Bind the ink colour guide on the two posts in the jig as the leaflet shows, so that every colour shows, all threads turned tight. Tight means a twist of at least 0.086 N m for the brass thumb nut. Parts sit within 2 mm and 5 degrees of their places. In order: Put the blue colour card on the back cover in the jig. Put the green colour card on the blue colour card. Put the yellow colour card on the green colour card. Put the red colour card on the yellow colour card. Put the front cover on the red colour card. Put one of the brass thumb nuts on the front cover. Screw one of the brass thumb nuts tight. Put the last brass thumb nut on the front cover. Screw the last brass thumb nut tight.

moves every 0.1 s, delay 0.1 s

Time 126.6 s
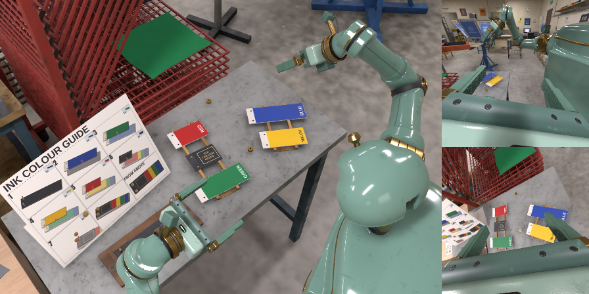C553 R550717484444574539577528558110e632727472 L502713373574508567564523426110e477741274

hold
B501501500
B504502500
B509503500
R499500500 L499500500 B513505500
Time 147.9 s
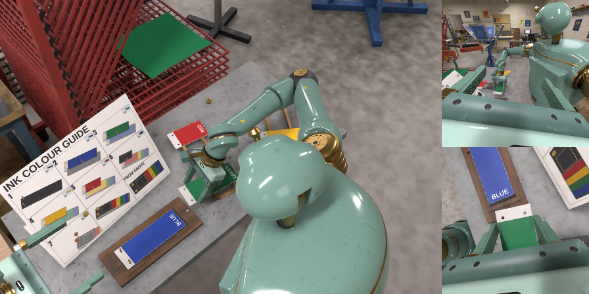C553 R479785419461589474444500583069e556732480 L439690336574508567564523427110e439727256

R463503461500496501500
R463503462500496501500
R463503461500495501500
R464503462500495501500
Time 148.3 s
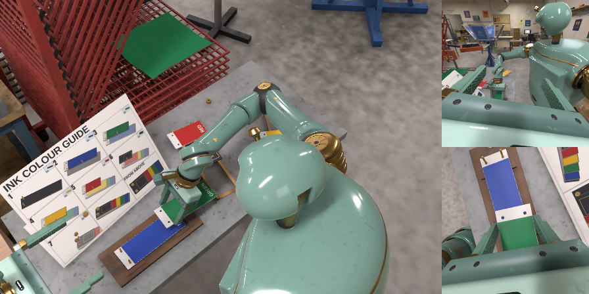C553 R463787402463589472438500579069e531739472 L439690336574508567564523427110e439727256

R465503463500496501500
R467502466500496501500
R474502474
R484501483500498500500
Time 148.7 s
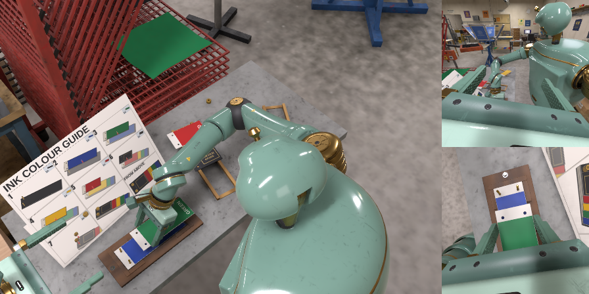C553 R448788386465589470433499574069e512741460 L439690336574508567564523427110e439727256

R492500492
hold
hold
hold
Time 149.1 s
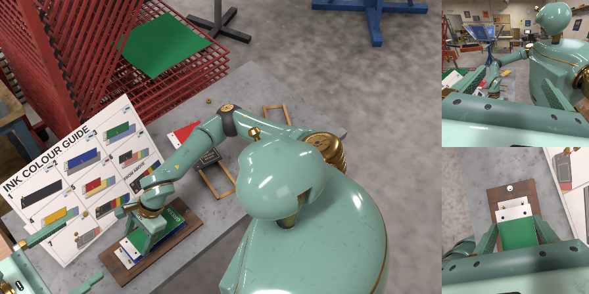C553 R443789382466589469432499573069e507741455 L439690336574508567564523427110e439727256

hold
R497500496
R493500493
R491501491
R491501492
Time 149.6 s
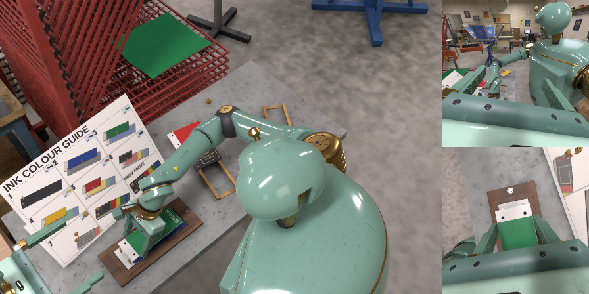C553 R441789380466589469432499573069e506741454 L439690336574508567564523427110e439727256

R493501494500501501500
R497501497
R499502499
R500504500
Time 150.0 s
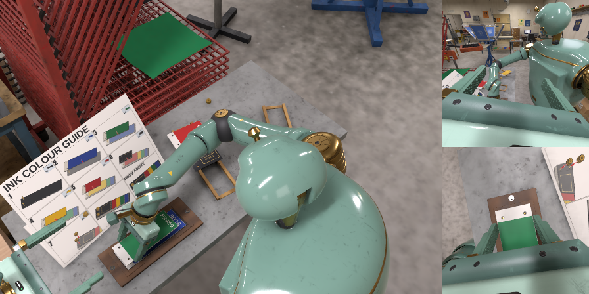C553 R438790377465588469432499574069e504742451 L438690336574508567564523427110e439727256

R501505500
R501504500
R501502500
hold
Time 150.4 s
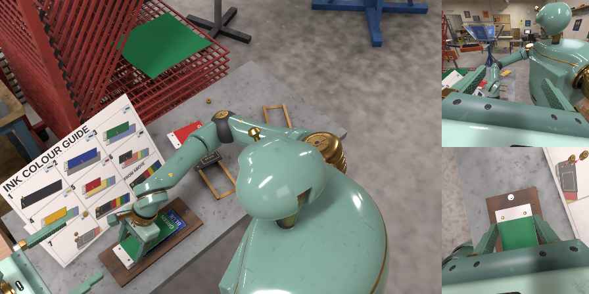C553 R438792377465588469432499574069e504743451 L439690336574508567564523427110e439727256

hold
R500503500
R500506500
R500507500
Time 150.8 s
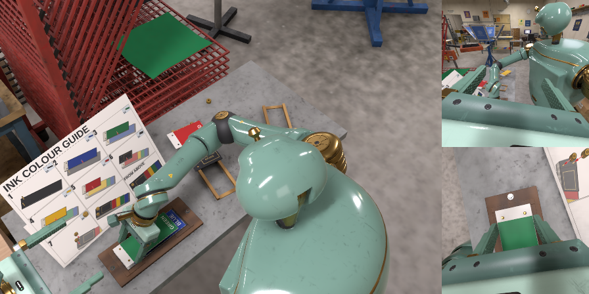C553 R438793377465588469432499574069e504743450 L439690336574508567564523427110e439727256

R501506500500500500515
R501504500
hold
hold
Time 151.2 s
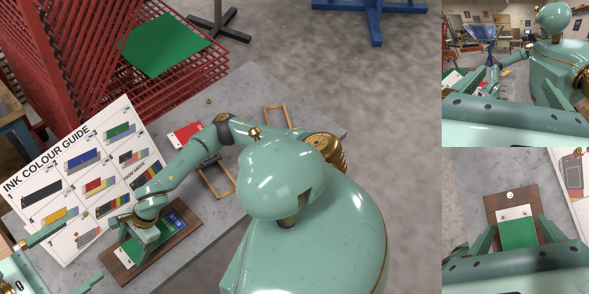C553 R438795377465588469432499574084e505745450 L439690336574508567564523427110e439727256

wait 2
R500489500
R501478501
R507471510500501500500
R514471520499503500500
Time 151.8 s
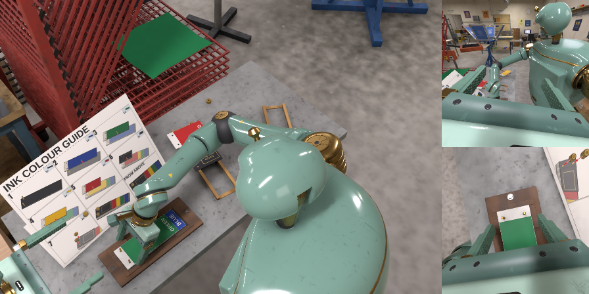C553 R438791378465588469432499574084e504743451 L438690336574508567564523427110e439727256

R521481532500504500500
R527494541500505499503
R529500544500506499500
R530501546500506500500
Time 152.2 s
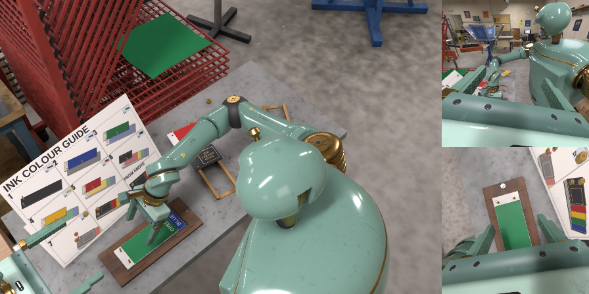C553 R446783390463588471437499577084e513738462 L439690336574508567564523427110e439727256

R530502546500506500500
R530502545500506499500
R529502545500506499500
R530502545500506500500
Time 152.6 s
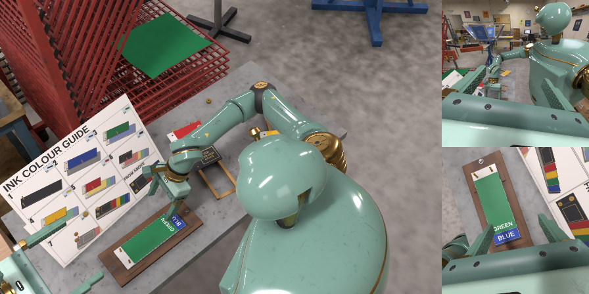C553 R459783410461588474444499583087e533736474 L439690336574508567564523427110e439727256

R529501545500506500500
R530501544500506499500
R531501544500506499500
R532501542500506500500
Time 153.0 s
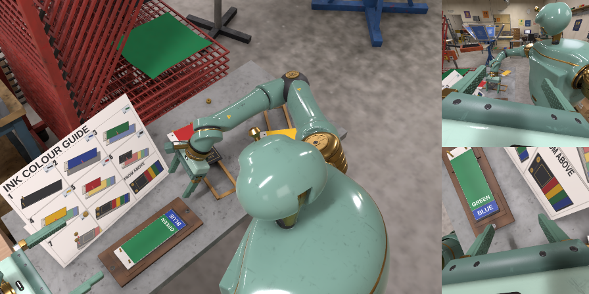C553 R471784429459588478452500588087e556732480 L439690336574508567564523427110e439727256

R534501540500506500500
R536501539500506500503
R538501536500506500500
R541501535501506500500
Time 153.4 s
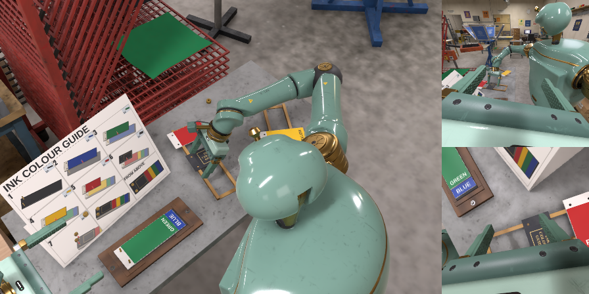C553 R485785447457588481460500592090e577724479 L439690336574508567564523427110e439727256

R543501531500506500500
R545501528500506500500
R546501525500506499500e539475478
R548501522500506499500
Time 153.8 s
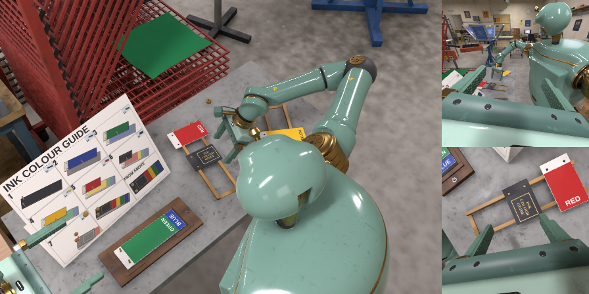C553 R503785461455588485468500595090e596711473 L439690336574508567564523427110e439727256

R549501521500506500500
R550501520500506500500
R550501519500506500500
R549502518500506500500
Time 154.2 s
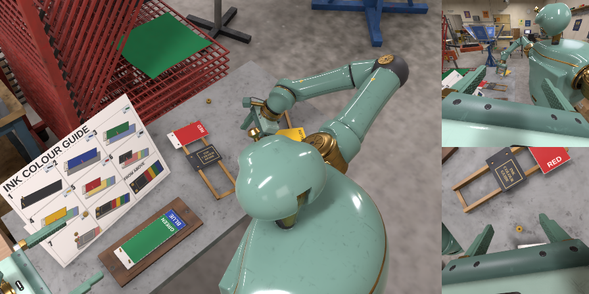C553 R524786470454588490477500597090e611701461 L439690336574508567564523427110e438727256

R543507518500505499500
R536512516500504499500
R524514512
R514514508
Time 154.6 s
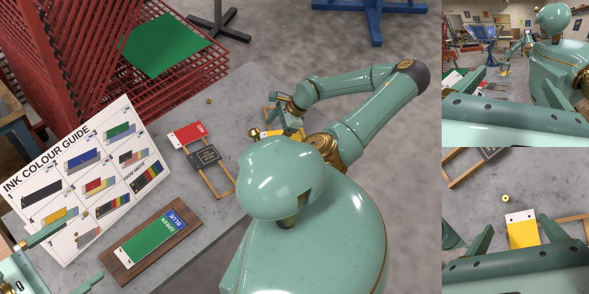C553 R542789478454588493485500599090e618697452 L439690336574508567564523427110e439727256

R506509504
hold
hold
hold
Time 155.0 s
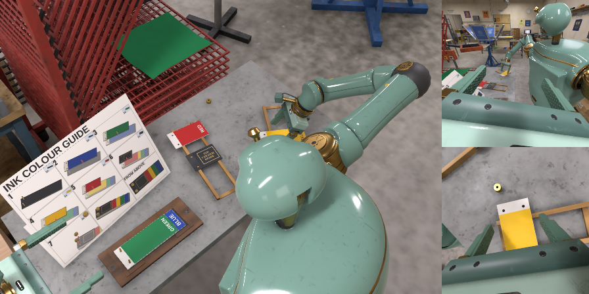C553 R546792480454588493485500599090e619699452 L439690336574508567564523427110e439727256

hold
R500503500
R499507500500499500500
R499510500
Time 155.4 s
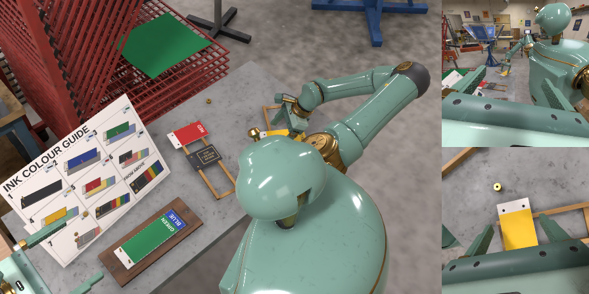C553 R546793480454589493485500599090e619699452 L439690336574508567564523427110e439727256

R500511500
R501507500
hold
hold
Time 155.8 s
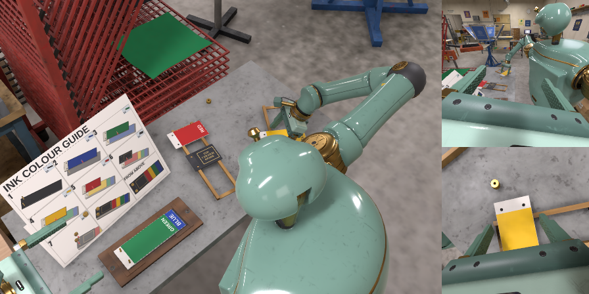C553 R546797480454589493484500599090e617700454 L439690336574508567564523427110e439727256

R500500500500500500460
R500500500500500500460
R500499500500500500460
R500499499500500500490e502503499
R500500499500500500490
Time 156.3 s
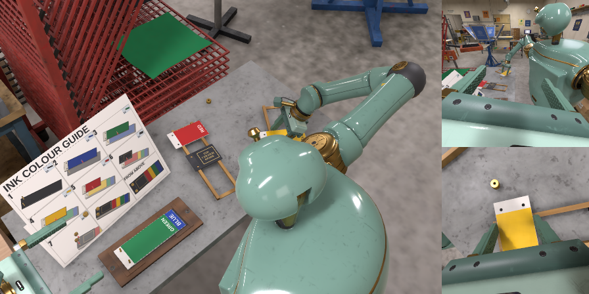C553 R546797480454589493484500599069e617700454 L439690336574508567564523427110e439727256

R501500500500500500490
hold
R500499500
hold
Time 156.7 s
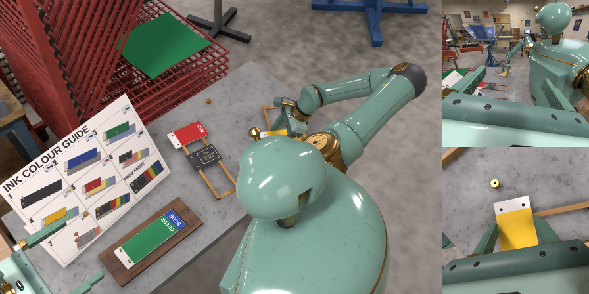C553 R546797480454589493484500599069e618701454 L439690336574508567564523427110e439727256

hold
hold
R500490500
R499479499
R491472495500498500500
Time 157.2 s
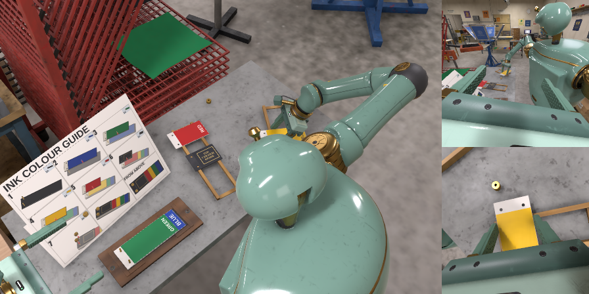C553 R546794480454589493484500599069e618700453 L439690336574508567564523427110e439727256

R480471491500497500500
R467482487500496500500
R456494483500495501500e482508522
R452500481500494501500e477515527
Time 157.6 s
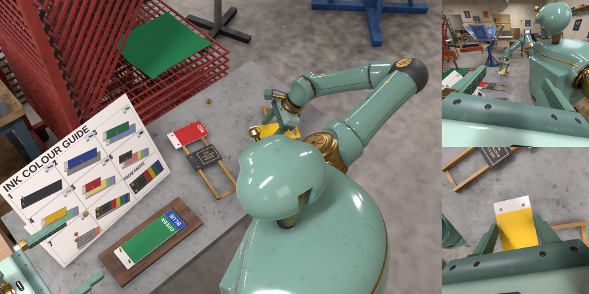C553 R535785476455589491480500598069e617697454 L439690336574508567564523427110e439727256

R451501480500494500500e474518529
R451501479500494500500e470521529
R453501479500494500500e470525526
R454501476500493500500e466527525
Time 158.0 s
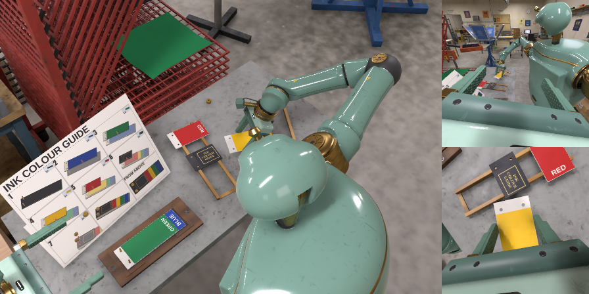C553 R514786467456589486471500596069e606704466 L439690336574508567564523427110e439727256

R454501474500494501500e464527522
R456501471500494501500
R459502468500494500500
R461500466500494500500
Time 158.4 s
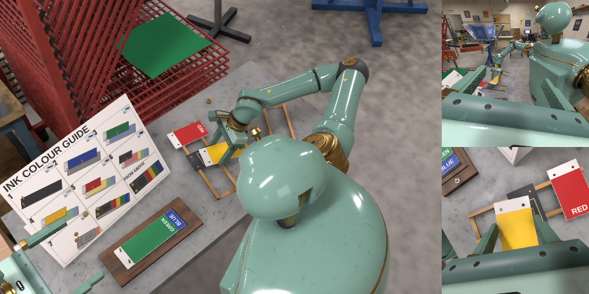C553 R495786455457589482462500592069e590716476 L439690336574508567564523427110e439727256

R463501463500493500500
R465501461500493501500
R467501459500494501500
R470501458500494500500
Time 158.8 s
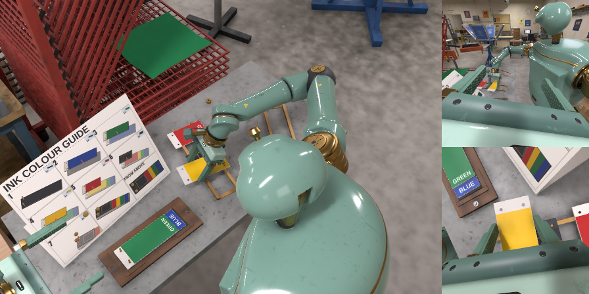C553 R479787439459588478453500588069e570727480 L439690336574508567564523427110e439727256

R472501456500494500500
R473501456500494500500
R473501455500494500500
R473501455500494500500
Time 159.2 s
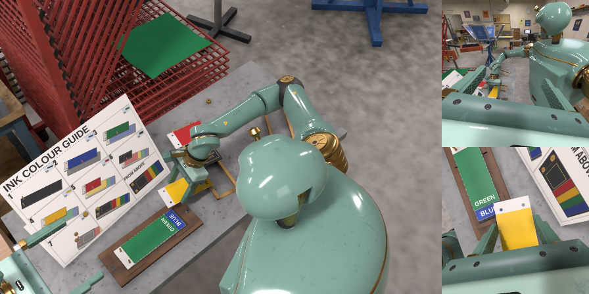C553 R469788422461589475446500584069e550736478 L439690336574508567564523427110e439727256

R473501455500494501500e451509483
R474501455500494501500
R474500456500494501500
R475500458500494500500
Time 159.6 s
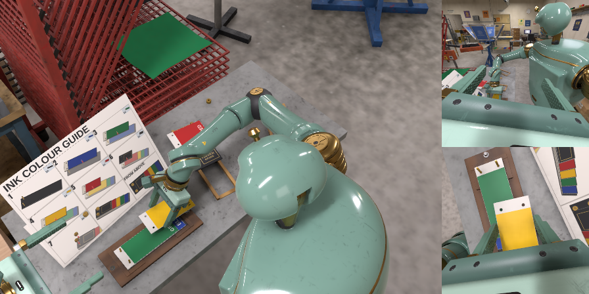C553 R457788403463589472439500579069e528741470 L439691336574508567564523427110e439727256

R476501461500495500500
R482501471500496500500
R489500481500497501500
R495499491
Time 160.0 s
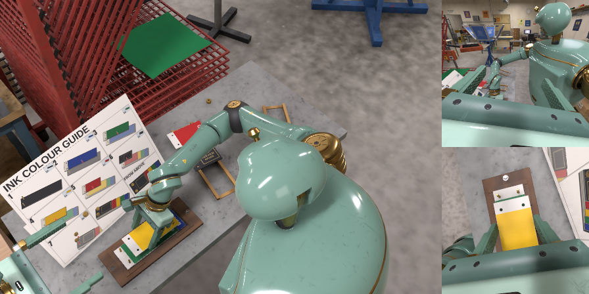C553 R446789386466589469432500574069e512742460 L438690336574508567564523427110e439727256

hold
hold
hold
R497500496
R493500492
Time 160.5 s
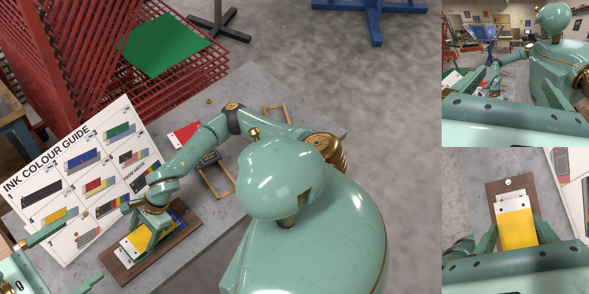C553 R446789384465589469432499573069e511743458 L439690336574508567564523427110e439727256

R491501491
R492501492
R494501495
R497501497
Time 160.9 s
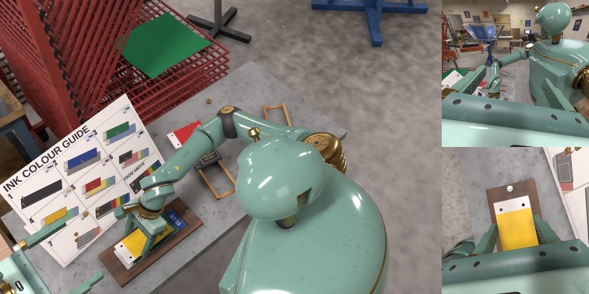C553 R442789381466589469432499573069e507743454 L438690336574508567564523427110e439727256

R499502498
R500504499
R500505500
R501504500
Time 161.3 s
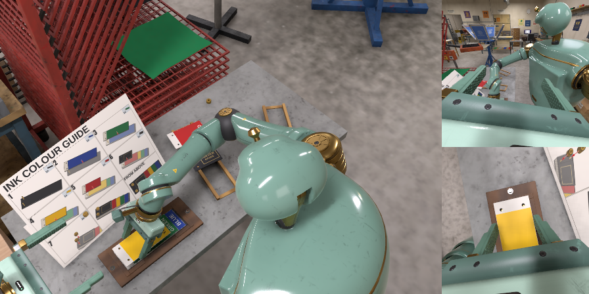C553 R441791380466589469432499573069e506744453 L439690336574508567564523427110e439727256

R501503500
hold
hold
hold
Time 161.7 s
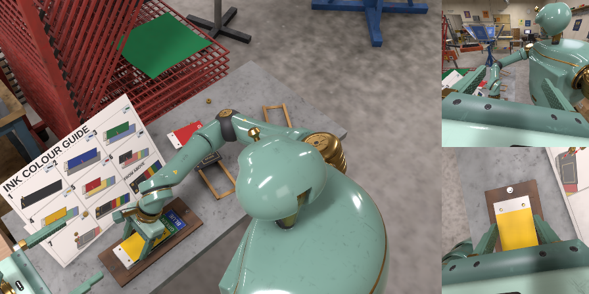C553 R441792380465589469432499573069e507744453 L439690336574508567564523427110e439727256

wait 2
R500504500
R501508501500500500515
R501506500
hold
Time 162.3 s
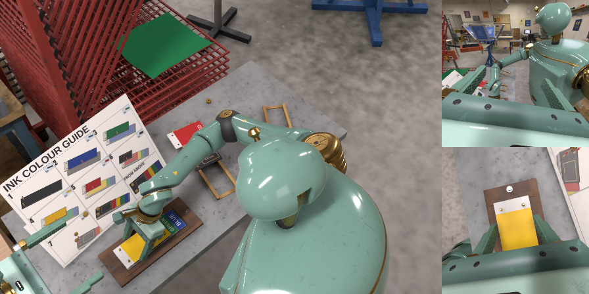C553 R441794380466589469432499573082e507745453 L439690336574508567564523427110e439727256

hold
hold
hold
R500489500
R501479502
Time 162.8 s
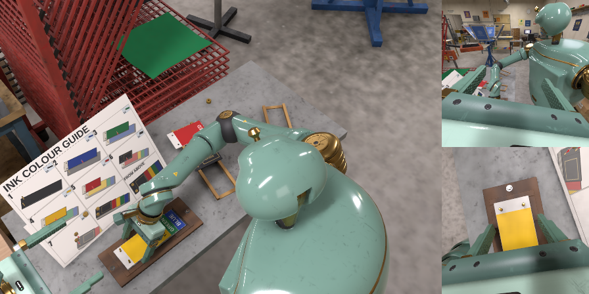C553 R441794380466589469432499573084e507746453 L439690336574508567564523427110e439727256

R507473512500501500500
R513474524499502500503
R519484536499502500500
R523495544500502500500
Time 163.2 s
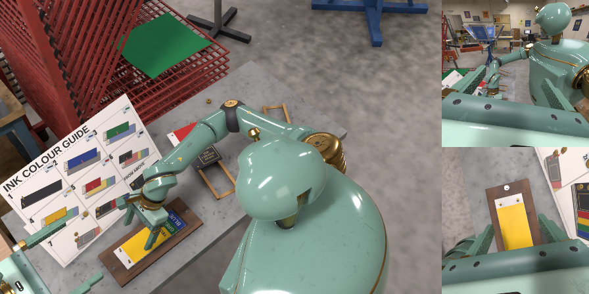C553 R445783387464588469433499575087e510740458 L438690336574508567564523427110e439727256

R524501547500503500500
R524502548500503500500
R525502547500503500500
R525502547499503500500
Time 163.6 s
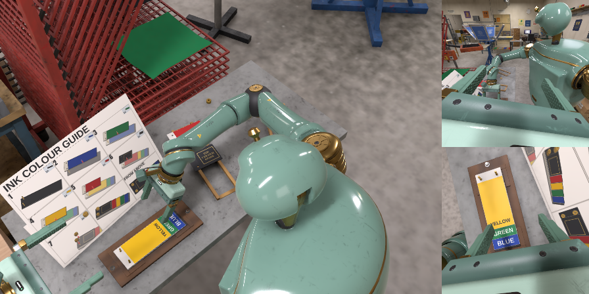C553 R455784407463588470436499577087e527738471 L439690336574508567564523427110e439727256

R524501547499503500500
R524502547500503500503
R524502547500503500500
R524501547500503500500
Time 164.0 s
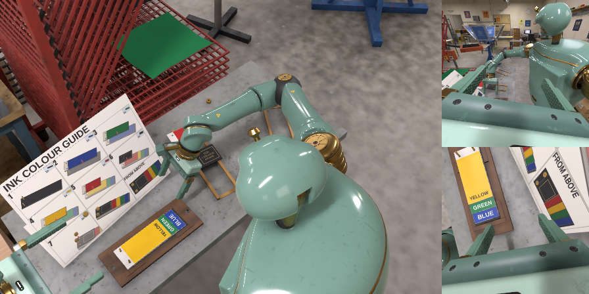C553 R463784425461588471440499580087e547735478 L439690336574508567564523427110e439727256

R521501549500504500500
R516501550500504500500
R508501551500503501500
R502501552499503501500
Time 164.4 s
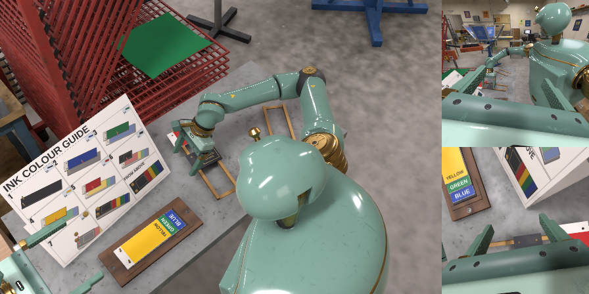C553 R472785449459587473444500583090e564729480 L439690336574508567564523427110e439727256

R495501552499503500500
R490502550500503500500
R490506544501503501500
R494511538
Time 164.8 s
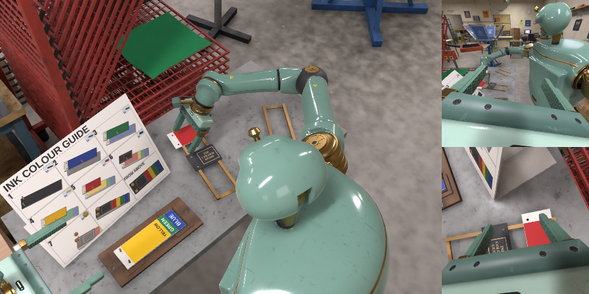C553 R469786471458587474448500585090e565729480 L439690336574508567564523427110e439727256

R498514527500502500500
R500514515
R501509506
R501503501501500500500
